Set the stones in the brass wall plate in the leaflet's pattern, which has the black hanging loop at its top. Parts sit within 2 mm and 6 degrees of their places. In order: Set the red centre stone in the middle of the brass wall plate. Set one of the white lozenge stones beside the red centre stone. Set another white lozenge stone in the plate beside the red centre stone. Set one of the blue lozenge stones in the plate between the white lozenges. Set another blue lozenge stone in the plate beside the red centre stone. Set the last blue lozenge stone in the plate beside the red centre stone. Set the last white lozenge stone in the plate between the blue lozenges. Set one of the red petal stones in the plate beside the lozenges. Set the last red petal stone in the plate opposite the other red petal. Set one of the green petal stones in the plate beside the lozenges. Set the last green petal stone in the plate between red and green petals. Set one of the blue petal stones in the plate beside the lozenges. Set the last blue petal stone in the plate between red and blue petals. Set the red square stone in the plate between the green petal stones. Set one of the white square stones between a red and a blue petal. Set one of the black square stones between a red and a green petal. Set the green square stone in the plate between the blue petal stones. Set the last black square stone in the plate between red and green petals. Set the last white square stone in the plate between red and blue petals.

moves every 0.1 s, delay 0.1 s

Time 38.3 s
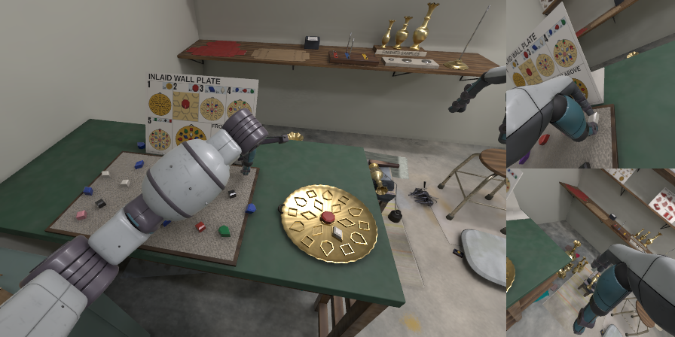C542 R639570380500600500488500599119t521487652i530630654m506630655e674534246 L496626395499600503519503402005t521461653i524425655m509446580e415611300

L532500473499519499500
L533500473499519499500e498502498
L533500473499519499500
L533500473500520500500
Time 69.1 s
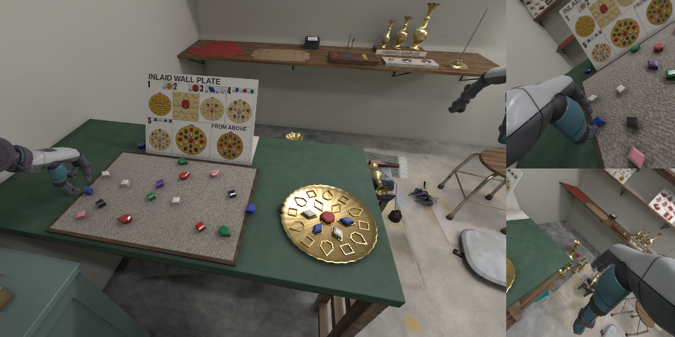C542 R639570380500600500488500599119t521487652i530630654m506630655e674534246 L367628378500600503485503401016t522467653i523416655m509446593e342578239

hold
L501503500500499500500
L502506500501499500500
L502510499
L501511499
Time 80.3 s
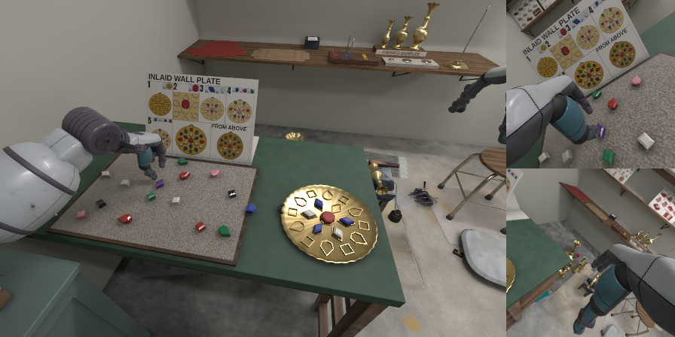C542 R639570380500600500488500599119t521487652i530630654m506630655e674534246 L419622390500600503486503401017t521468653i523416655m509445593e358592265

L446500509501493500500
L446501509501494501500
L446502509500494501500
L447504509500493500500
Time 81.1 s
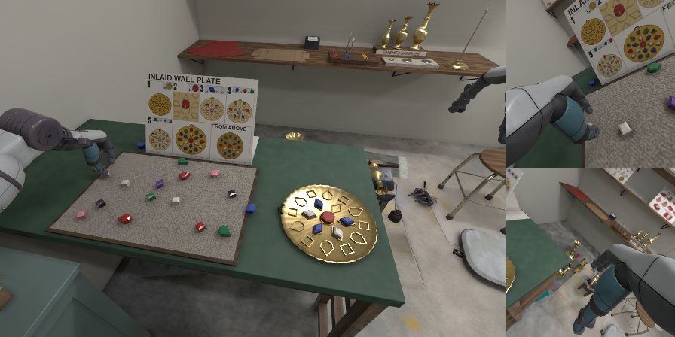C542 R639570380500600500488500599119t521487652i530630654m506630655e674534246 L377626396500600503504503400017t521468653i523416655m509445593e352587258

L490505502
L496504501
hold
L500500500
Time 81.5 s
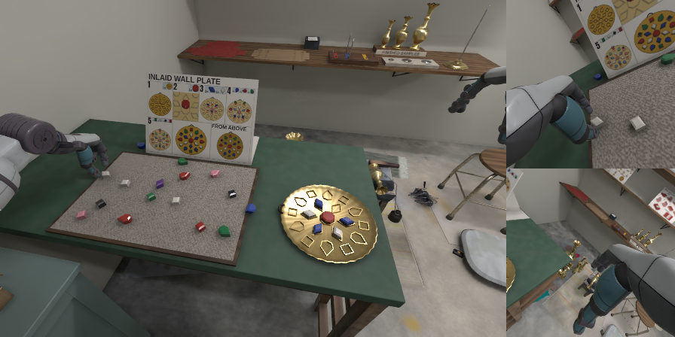C542 R639570380500600500488500599119t521487652i530630654m506630655e674534246 L372628397499600503506503400017t521468653i523416655m509445593e352587258

hold
hold
hold
L500503500500499499500
L501506501
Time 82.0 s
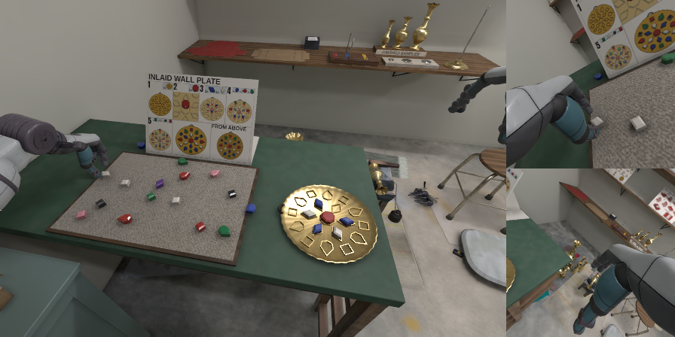C542 R639570380500600500488500599119t521487652i530630654m506630655e674534246 L372628397499600503506503400017t521468653i523416655m509445593e352587258

L501510501500499500500
L501511501
L500510500
L500506500t500497500i500502500
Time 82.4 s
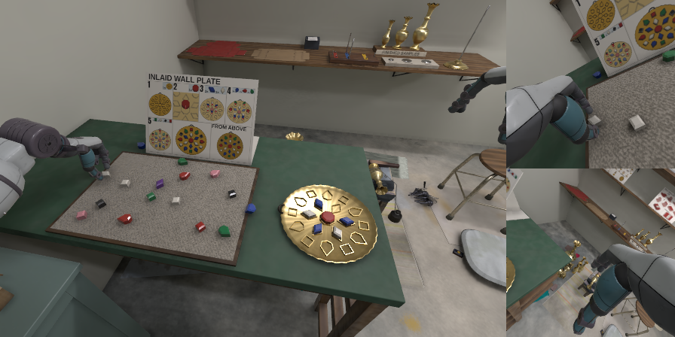C542 R639570380500600500488500599119t521487652i530630654m506630655e674534246 L373632397500600503507503400017t521468653i523416655m509445593e353589258

L500504500t500494500i500505500
hold
Lt500495500i500505500
Lt500495500i501505500
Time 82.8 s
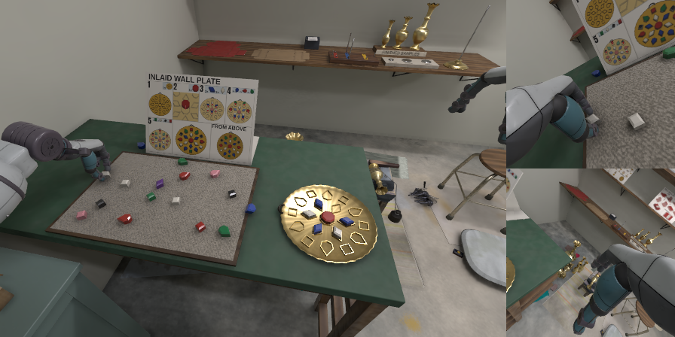C542 R639570380500600500488500599119t521487652i530630654m506630655e674534246 L373634397500600503507503400009t521462653i523421655m509445593e353590258

L500501500t500496500i501505500
L500500500t500499500i500501500
L500498500t500495498i500505498m500500499
L500494500t501491497i501509497m500501496
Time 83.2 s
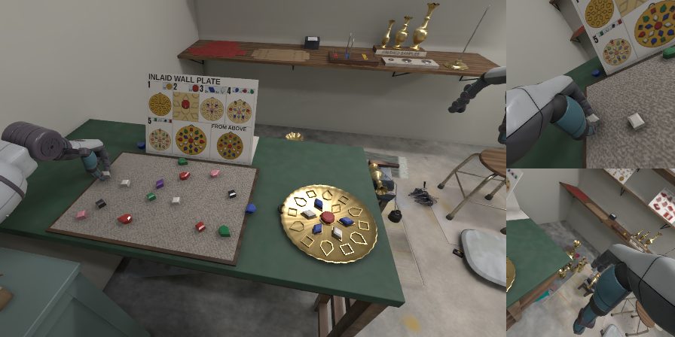C542 R639570380500600500488500599119t521487652i530630654m506630655e674534246 L373633397500600503507503400007t521461654i523423655m509445593e353589258

L500488500t501488496i502512496
L500484500m500500496
L500489500m500500496
L500496500m500500496
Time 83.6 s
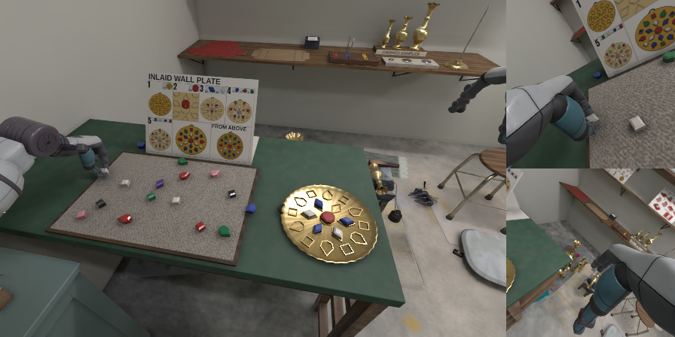C542 R639570380500600500488500599119t521487652i530630654m506630655e674534246 L373629397500600504507504400005t521460653i524424654m509446588e352588258

Lm500500496
hold
L501499500m500500496
L510495498500503500500
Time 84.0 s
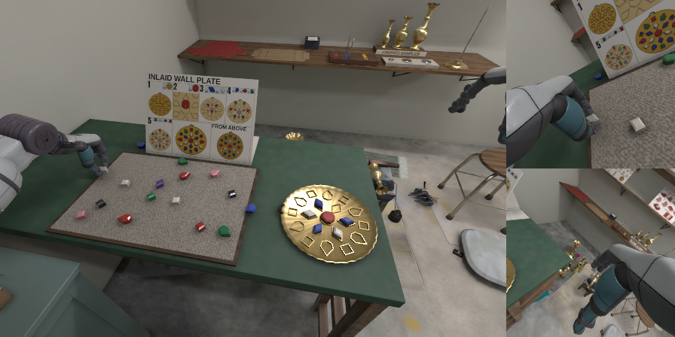C542 R639570380500600500488500599119t521487652i530630654m506630655e674534246 L373628397500600503507503400005t521460653i524424654m509446584e353588258

L521492496500506500500m500500496
L535494494500509500500
L545498492500512500500
L552500491500514500500t502489497m500498498e503503505
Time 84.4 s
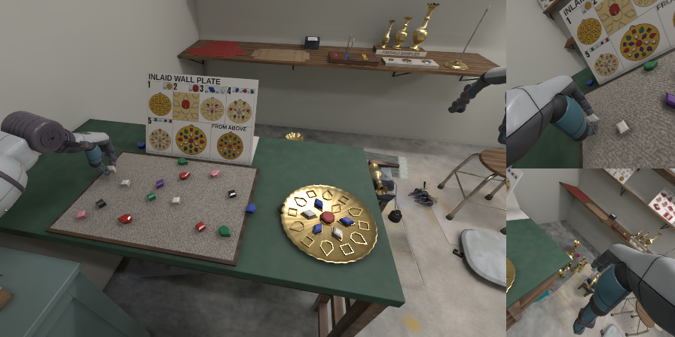C542 R639570380500600500488500599119t521487652i530630654m506630655e674534246 L386626395500600504495504400005t521460653i524424654m509446580e353589259

L554500491500515500500
L555500491499515499500
L555500491499515499500
L554500491500515499500
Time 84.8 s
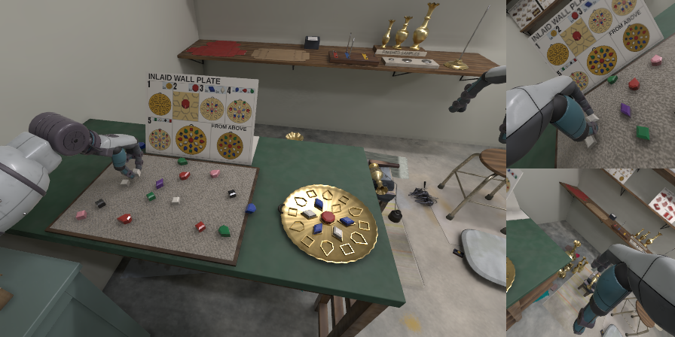C542 R639570380500600500488500599119t521487652i530630654m506630655e674534246 L409626391500600503473503404006t522460653i524424654m509444578e356591262

L555501491500515499500
L555500491500515500500
L555500491499515500500e514505517
L555500491499515499500e515504518
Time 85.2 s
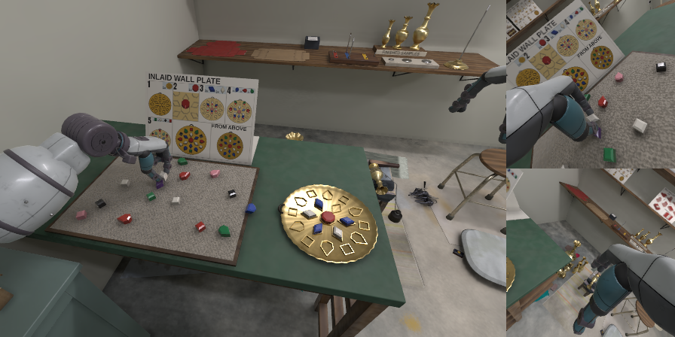C542 R639570380500600500488500599119t521487652i530630654m506630655e674534246 L436626387501600503450503413006t522460653i524424654m509444578e362594268

L555499491500515499500
L554501490500515499500
L554500491500515500500
L555499491500515500500
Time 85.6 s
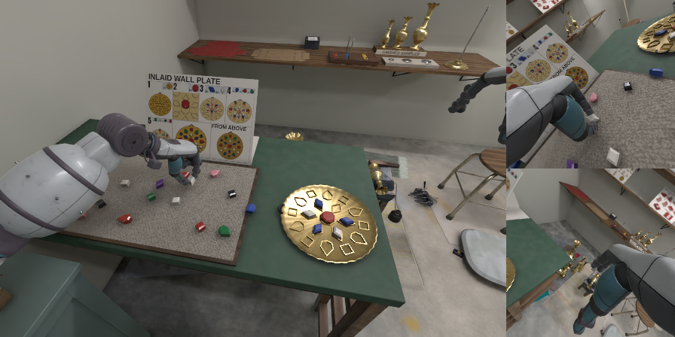C542 R639570380500600500488500599119t521487652i530630654m506630655e674535246 L456626384502600503434503425006t522460653i524424654m509444578e370597276

L555499491500515499500
L555501490499514499500
L554500490499514500500
L555499491500515500500
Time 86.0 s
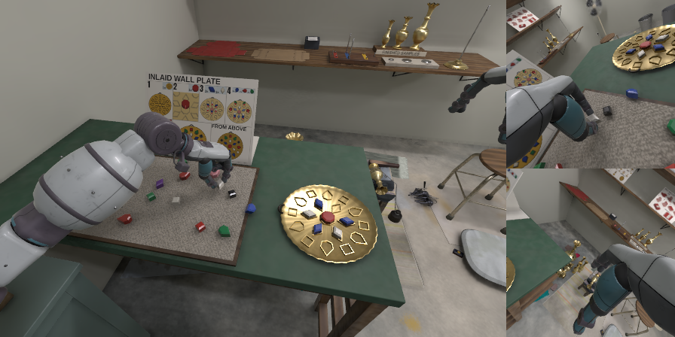C542 R639570380500600500488500599119t521487652i530630654m506630655e674535246 L479626380503600502420503440006t522460653i524424654m509444578e381600286

L555499491500515499500e529502524
L555501490500515499500e531501524
L554500491500515500500
L554500491500515500500
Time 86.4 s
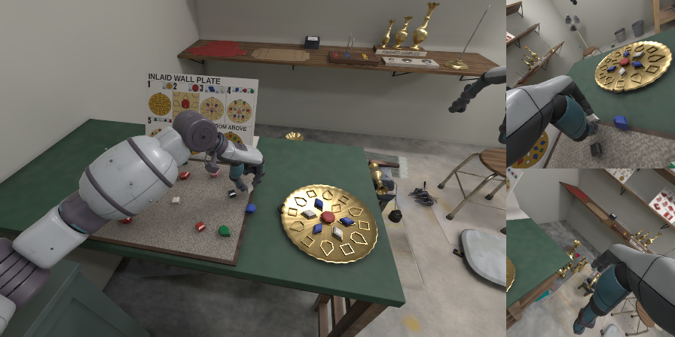C542 R639570380500600500488500599119t521487652i530630654m506630655e674534246 L503626376503600501408504460006t522460653i524424654m509444578e394601296

L554499491500514500500
L555499490500514499500
L555500490500515499500
L555500491500515500500
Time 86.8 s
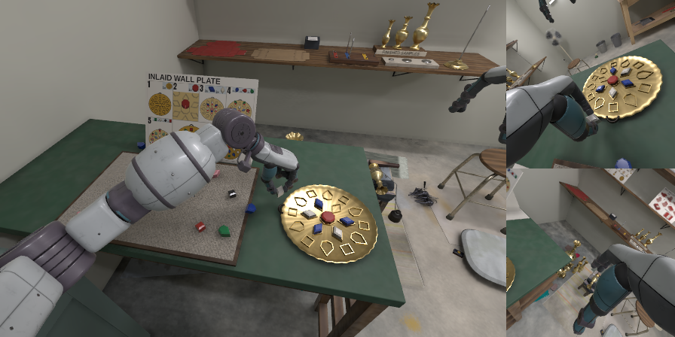C542 R639570380501600500488500599119t521487652i530630654m506630655e674535246 L529626372504600500401504483006t522460653i524424654m509444578e411601305

L555500491500515500500
L555500490500514500500
L553501491500514500500
L548504491500513500500e542493512
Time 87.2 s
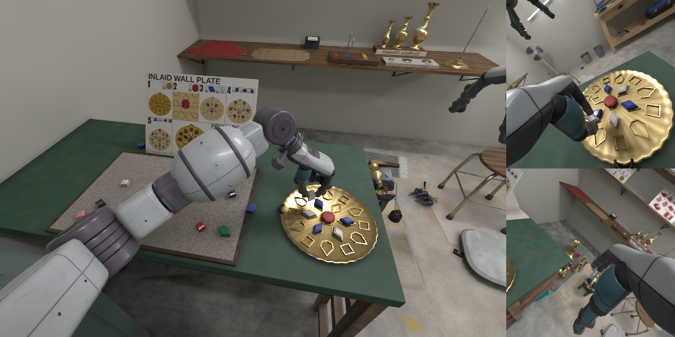C542 R639570380500600500488500599119t521487652i530630654m506630655e674535246 L549626368503600499400503502006t522460653i524424654m509444578e431599313

L540509493500511499500e535496507
L529510495500508499500
L519509497500505499500
L510506498
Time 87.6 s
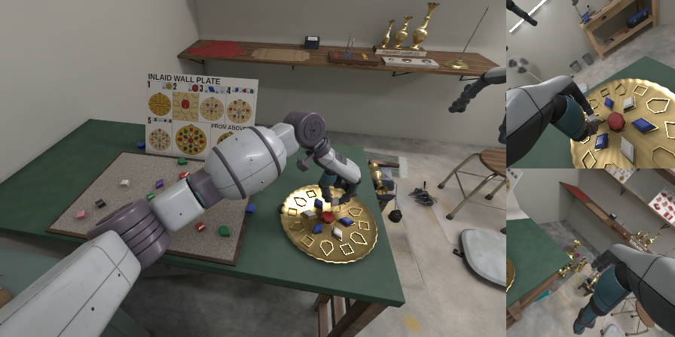C542 R639570380500600500488500599119t521487652i530630654m506630655e674534246 L563630366504600498401504515006t522460653i524424654m509444578e444598315

L504503499501501500500
hold
L500500500
hold
hold
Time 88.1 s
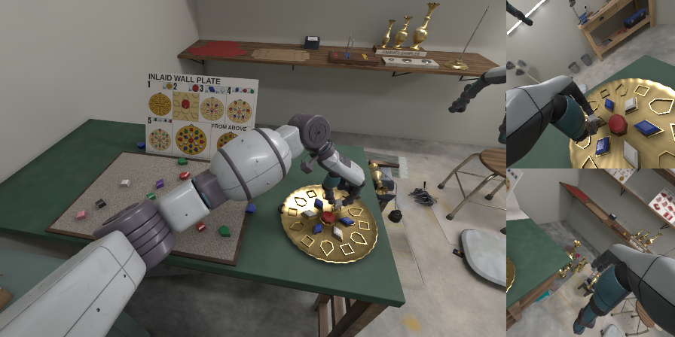C542 R639570380500600500488500599119t521487652i530630654m506630655e674534246 L564631366504600499401504516006t522460653i524424654m509444578e445598315

hold
L500501499499500501500
L500502498499500502500
L501503499
L501504500500501501500
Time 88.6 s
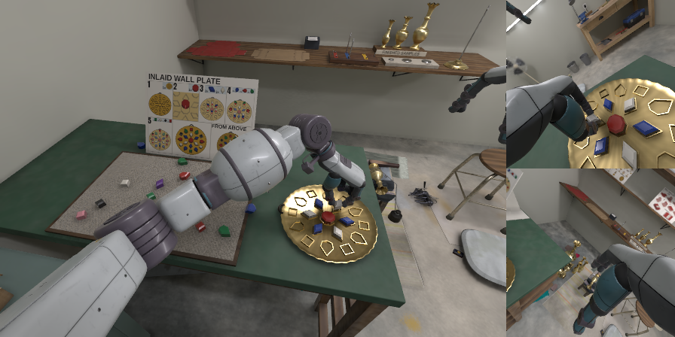C542 R639570380500600500488500599119t521487652i530630654m506630655e674534246 L564632365502600498401502516006t522460653i524424654m509444578e445598315

L500505500
L500504500
L500503500
Lt502492498i501508498
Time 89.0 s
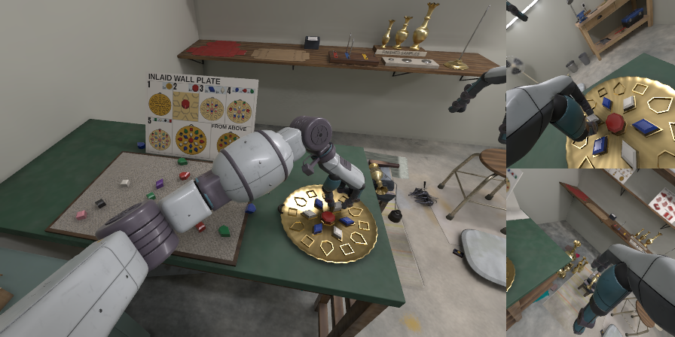C542 R639570380500600500488500599119t521487652i530630654m506630655e674534246 L564634365502600498401502517006t522460653i524424654m509444578e446598315

L500501500t500497499i500503499
L500501500t500501500i500499500
hold
Lt500501500i500499500
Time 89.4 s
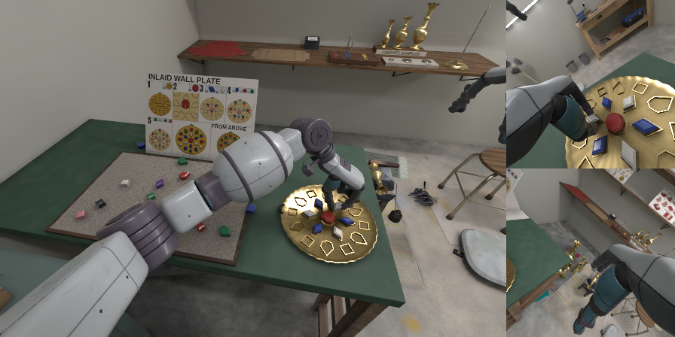C542 R639570380500600500488500599119t521487652i530630654m506630655e674534246 L564634365502600498401502517009t521462653i524422655m509444578e446599315

Li500499500
Lt500501500
hold
hold
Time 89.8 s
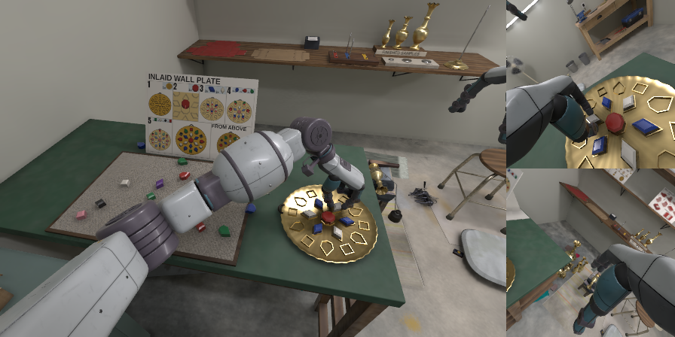C542 R639570380500600500488500599119t521487652i530630654m506630655e674534246 L564634365502600498401502517010t521463653i524421655m509444578e446599315

hold
hold
L500498500m500501502
L500495499t500501500i500499500m500501507
L500490500
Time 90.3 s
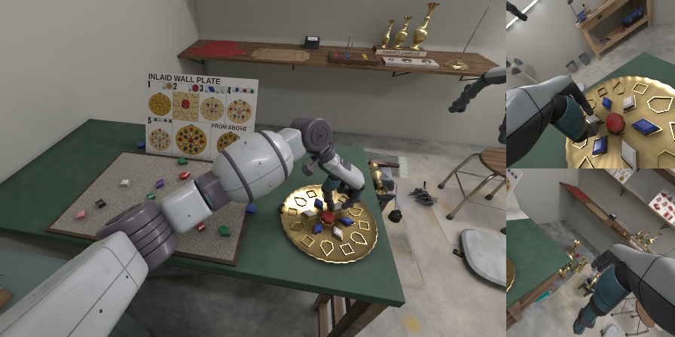C542 R639570380500600500488500599119t521487652i530630654m506630655e674534246 L564633365502600498401502517010t521463653i524421655m509445581e446598315

L498486500500499500500m500501509
L490483499500496500500i499499500m500499505
L479483498500493500500t500503500i499497500m500499504
L465483497500488500500t500506500i499494500m500500503
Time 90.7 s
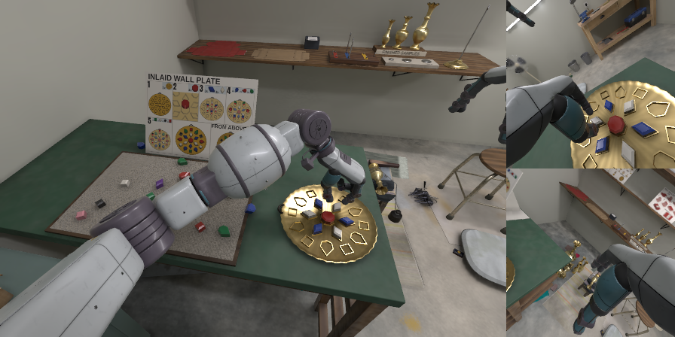C542 R639570380500600500488500599119t521487652i530630654m506630655e674534246 L560626365502600499401502511012t521464653i523419655m509445589e440597316

L455484496499484500500m500500502
L449490496499482500500m500500502e446505486
L447496496500482499500m500500502e445506482
L446500496500481499500
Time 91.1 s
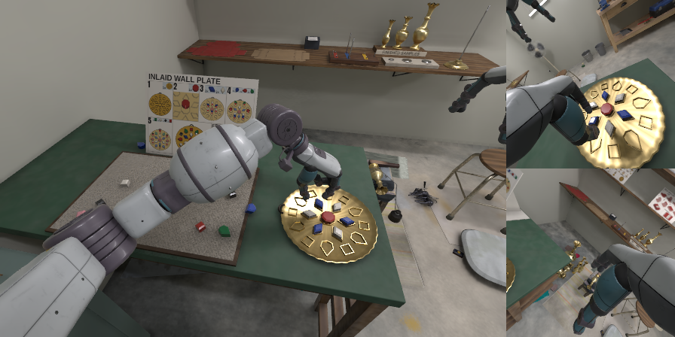C542 R639570380500600500488500599119t521487652i530630654m506630655e674534246 L539622363502600499401502486019t521469653i523414655m509445591e419599310

L446501495500481500500
L446500495499481500500m500501501
L446500496499481500500
L446500496500481500500
